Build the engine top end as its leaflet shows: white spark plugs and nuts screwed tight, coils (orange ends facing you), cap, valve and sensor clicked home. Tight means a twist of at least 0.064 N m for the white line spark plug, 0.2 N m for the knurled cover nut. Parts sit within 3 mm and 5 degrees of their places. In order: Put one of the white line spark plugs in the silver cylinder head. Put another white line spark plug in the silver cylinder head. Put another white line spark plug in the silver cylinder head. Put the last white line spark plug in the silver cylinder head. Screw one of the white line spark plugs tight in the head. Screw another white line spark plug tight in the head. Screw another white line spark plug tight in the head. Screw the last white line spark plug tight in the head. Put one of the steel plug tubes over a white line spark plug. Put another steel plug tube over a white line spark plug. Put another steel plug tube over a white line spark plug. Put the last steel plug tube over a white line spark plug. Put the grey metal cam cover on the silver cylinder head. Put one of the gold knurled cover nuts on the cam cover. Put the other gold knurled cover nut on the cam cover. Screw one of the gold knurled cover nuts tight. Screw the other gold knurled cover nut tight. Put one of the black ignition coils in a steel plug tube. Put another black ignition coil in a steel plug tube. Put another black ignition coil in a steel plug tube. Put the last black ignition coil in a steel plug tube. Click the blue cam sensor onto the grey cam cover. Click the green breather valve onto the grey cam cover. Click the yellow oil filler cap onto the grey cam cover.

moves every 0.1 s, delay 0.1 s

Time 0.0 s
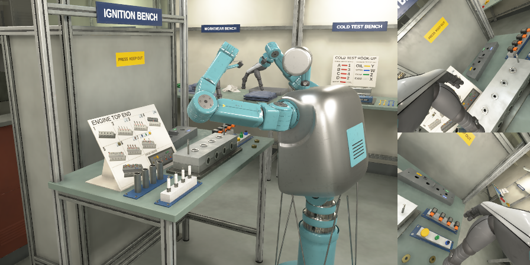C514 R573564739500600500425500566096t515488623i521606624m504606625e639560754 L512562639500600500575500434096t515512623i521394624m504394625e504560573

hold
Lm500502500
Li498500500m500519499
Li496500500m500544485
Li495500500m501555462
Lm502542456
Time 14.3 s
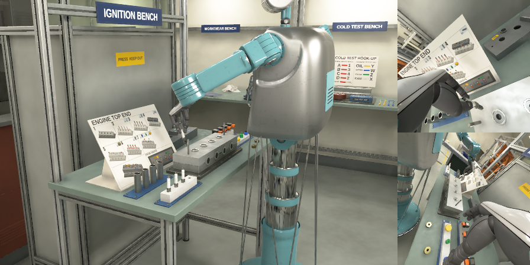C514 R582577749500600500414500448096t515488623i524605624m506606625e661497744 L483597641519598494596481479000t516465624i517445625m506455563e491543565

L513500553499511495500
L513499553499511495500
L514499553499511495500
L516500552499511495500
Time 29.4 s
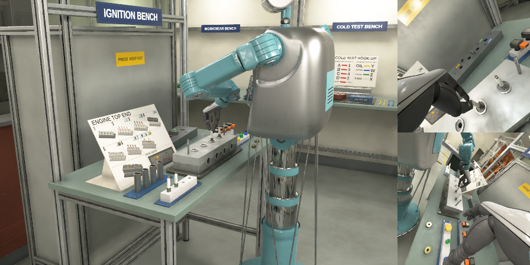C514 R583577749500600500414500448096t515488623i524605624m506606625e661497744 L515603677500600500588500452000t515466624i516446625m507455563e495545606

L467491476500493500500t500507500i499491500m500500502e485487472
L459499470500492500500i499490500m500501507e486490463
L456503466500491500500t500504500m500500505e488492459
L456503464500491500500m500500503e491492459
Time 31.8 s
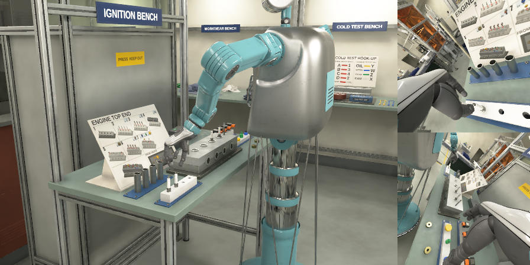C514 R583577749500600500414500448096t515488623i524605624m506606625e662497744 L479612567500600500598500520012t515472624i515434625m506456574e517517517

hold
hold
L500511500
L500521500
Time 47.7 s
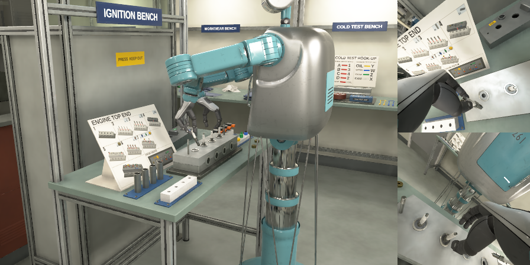C514 R516601677500600500580500441040t515519624i524574625m507574625e555541720 L493597634542591497590457493000t515465624i516445625m506455563e486526563

L495505508
L489511515500500501500
L489514516
L492514511
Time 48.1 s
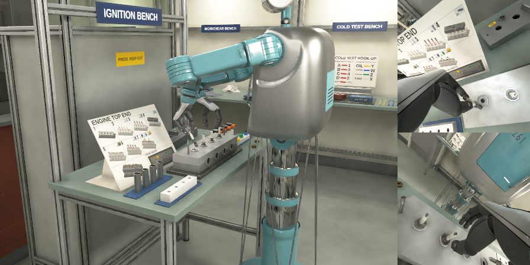C514 R516601677500600500580500441040t515519624i524574625m507574625e555541720 L490600638542591497590458493000t515465624i516445625m506455563e485527566

L496511505
L498507501
L497503501
L496501500500500501500
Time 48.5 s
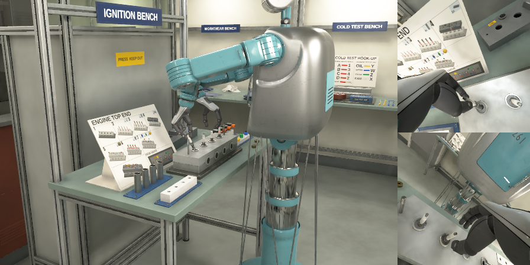C514 R516601677500600500580500441040t515519624i524574625m507574625e555541720 L488605640542591497591458493000t515465624i516445625m506455563e485530569

L502499500500500507500
L509498499501500513500
L514499499501500517500
L514500499501500518500
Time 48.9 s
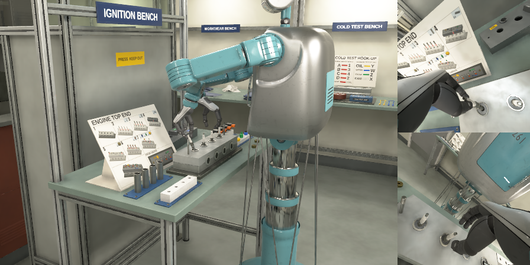C514 R516601677500600500580500441040t515519624i524574625m507574625e555541720 L490604640530595498595470492000t515465624i516445625m506455563e485531570

L514500499501500517500
L514499499502500516500e501507514
L509499500501500510500e501504511
L503499500500500504500
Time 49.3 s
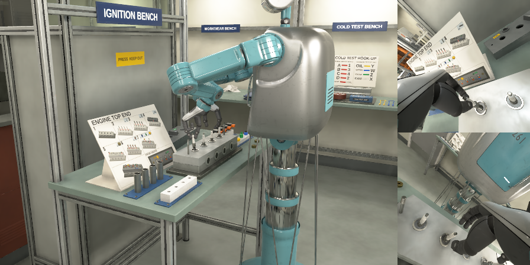C514 R516601677500600500580500441040t515519624i524574625m507574625e555541720 L495604640506600500599494492000t515465624i516445625m506455563e486534574

hold
hold
L501505500500500501500
L503509500500500502500
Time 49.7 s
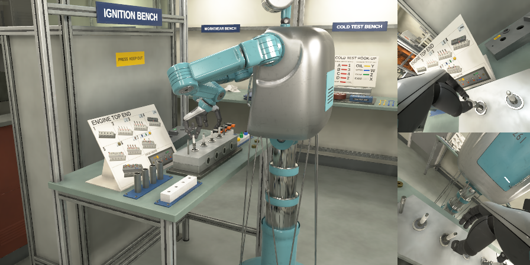C514 R516601677500600500580500441040t515519624i524574625m507574625e555541720 L495604640504600500600496492000t515465624i516445625m506455563e486535575

L503511500500500503500
L503510500500500503500t499491497
L502506500500500502500
hold
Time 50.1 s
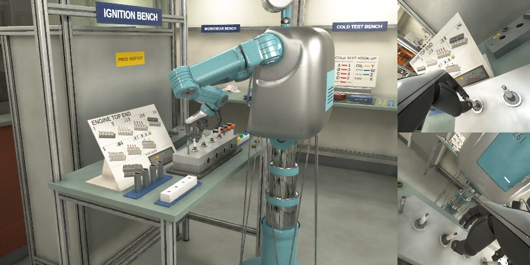C514 R516601677500600500580500441040t515519624i524574625m507574625e555541720 L496609640500600500600500492000t515465624i516445625m506455563e487538577

hold
Lt500492497i501506498
Lt499503501i500492502m500504508
Lt499522503i501474503m499495538
Lt498539501i503458501m497461559
Lt501538499i505466499m500443551
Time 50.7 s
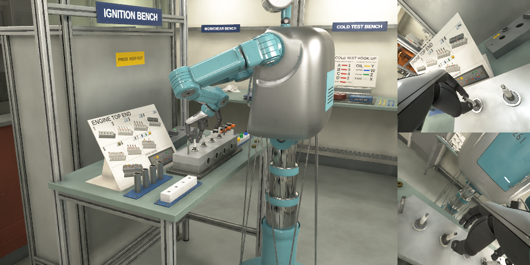C514 R516601677500600500580500441040t515519624i524574625m507574625e555541720 L496609640500600500600500492007t514470625i516436627m505460575e488538577

Lm503448524
Lt502514497i503488497m501473504
Li503491497m501485499
Li503493498
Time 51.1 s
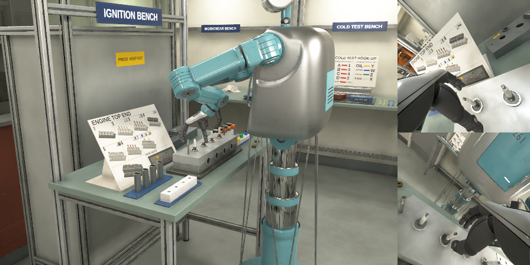C514 R516601677500600500580500441040t515519624i524574625m507574625e555541720 L496609640500600500600500492091t515508624i521401626m507402626e488538577

hold
R500501500500499500500 L500501500t500494501i501506501m500504500
R500506500500493500500 L500503500t500488501i500513501m500511500
R500511500500486500500 L500505500500499500500t500485501i500514501m500513501
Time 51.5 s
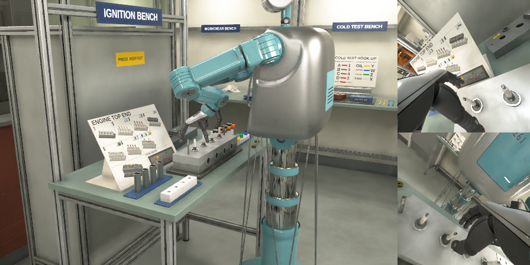C514 R516601677500600500581500441040t515519624i524574625m507574625e555541720 L496609640500600500600500492096t515510624i524396625m507395625e488538577

R500513499500482500500 L500506500t500488500i500512500m500513500
R500514499500482500500 L500506501500499500500t499489500i500512500m500512500
R500514499501482500500 L501506501500499500500t499488500i500511500m500512500
R501514499501483500500 L501506501500499500500t500487500i500511500m500512500
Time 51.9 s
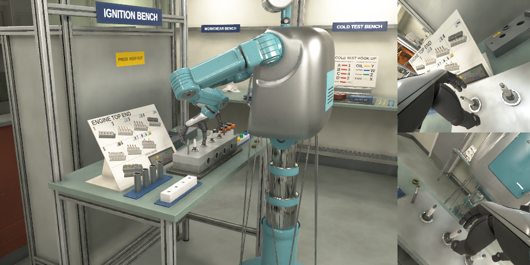C514 R516606677500600499592500461040t515519624i524574625m507574625e552542713 L496611640500600500600500493067t515494625i524413626m507411625e488540577

R501514499500483500500 L501506500500499500500t501500500i500501500m500501500
R500514499500483500500 L501506500500499500500t501497500i500502500m500502500
R500513500500484500500 L500506500t500501500i500503500m500503500
R500512500500486501500 L500506501500499500500t500496500i500505500m500505500
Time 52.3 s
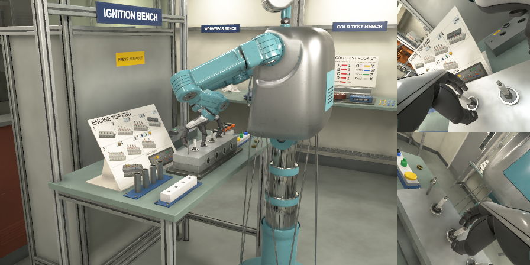C514 R516612677500600500599499486040t515519624i524574625m507574625e550543706 L496614640500600500600500495052t516486625i524420626m507419625e489542578

R500510500500492501500 L500506501t499496500m500505500e500501504
R500508500 L500506500m500501500
R500506500 L500506500t500499500m500502500
R500506500 L500506500t500498500i500502500m500502500
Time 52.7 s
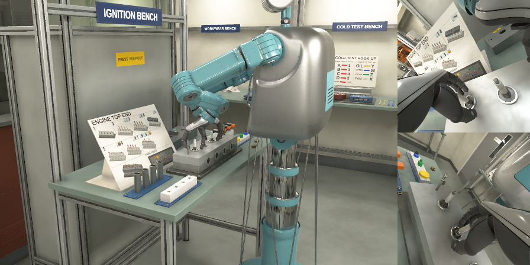C514 R516617677500600500600500499040t515519624i524574625m507574625e549544702 L496616641500600500600500496043t515482625i524425626m507424625e489543579

L500504500t500499500i500501500m500501500
hold
Li500499500
hold
R500501500 L500500499
R500497500 L500497499t501499500
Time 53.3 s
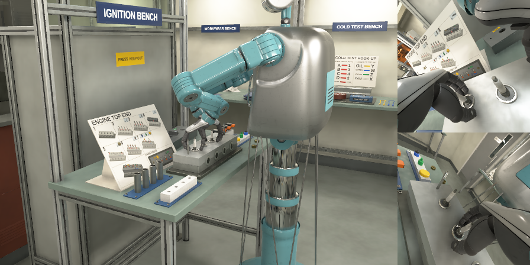C514 R516618677500600500600500499040t515519624i524574625m507574625e549545701 L496618641500600500600500496041t515481625i524426626m506426625e490543579

R500493500 L500493500
R500493500 L500493500
L500497500
hold
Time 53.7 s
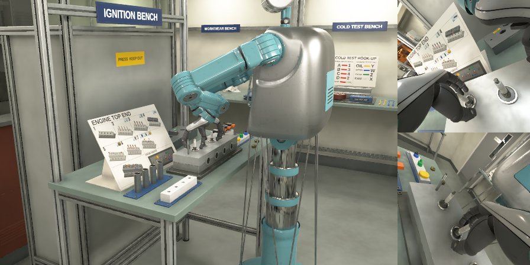C514 R516616677500600500600500499040t515519624i524574625m507575625e549544703 L496616640500600500600500496040t515481625i524426626m507426625e489543579

hold
Le503506496
L500500501e510519488
Le517529482
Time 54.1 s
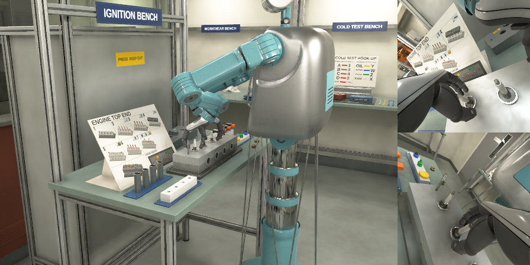C514 R516616677500600500600500499040t515519624i524574625m507575625e549544703 L496616641500600500600500496040t515481625i524425626m507426625e490543578

Le521531482
Le523530483
Le525529485
Le528529488
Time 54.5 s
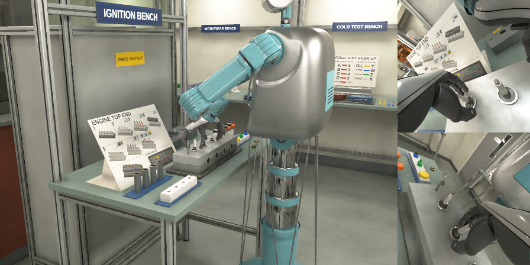C514 R516616677500600500600500499040t515519624i524574625m507575625e549544703 L496616641501600500600499496040t515481625i524425626m507426625e498556571

Le530528490
Le531527492
L500500500e533525495
Le535524497
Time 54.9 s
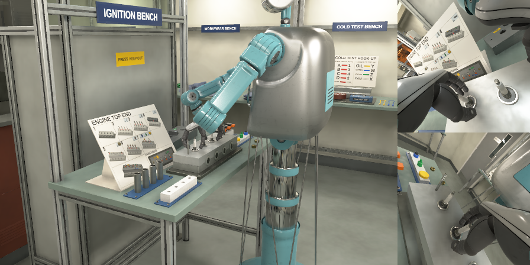C514 R516616677500600500600500499040t515519624i524574625m507575625e549544703 L496616641501600500600499496040t515481625i524425626m507426625e510568567

Le537523500
Le540522503
Le542520506
Le543518509
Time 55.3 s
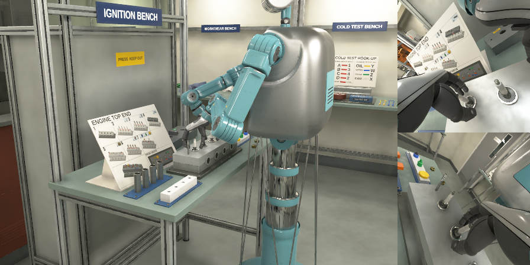C514 R516616677500600500600500499040t515519624i524574625m507575625e549544703 L496616641501600500600499496040t516481625i524425626m507426625e526578567

Le532512508
L500500500
hold
hold
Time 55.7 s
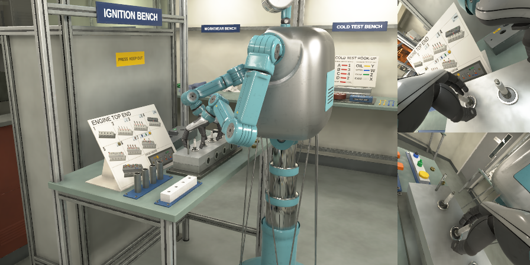C514 R516616677500600500600500499040t515519624i524574625m507575625e549544703 L496616640500600500600500496040t516481625i524425626m507426625e539583570

Rt500504500i500496500m500495500 Lt500494500i500506500m500505500
hold
Rt500504500i500496500m500495500 Li500506500m500505500
Rt500503500i500496500m500495500 Lt499495500i500506500m500505500
Rt500503500i500496500m500495500 Lt499495500i500506500m500505500
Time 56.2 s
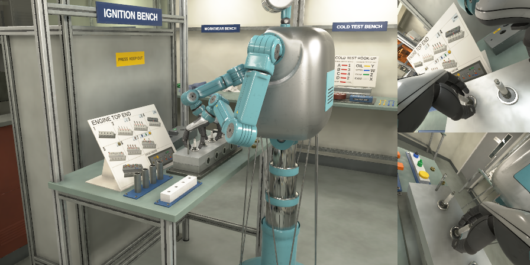C514 R516616677500600500600500499033t516523624i524570625m507570625e549544703 L496616641500600500600500496030t516475625i524431626m506430625e539583569

Rt499503500i500496500m500495500 Lt500495500i500506500m500505500
Rt499503500i500496500m500495500 Lt500495500i500506500m500505500
Rt500504500i500496500m500495500 Lt500495500i500506500m500505500
Rt500504500i500496500m500495500 Lt500495500i500506500m500505500
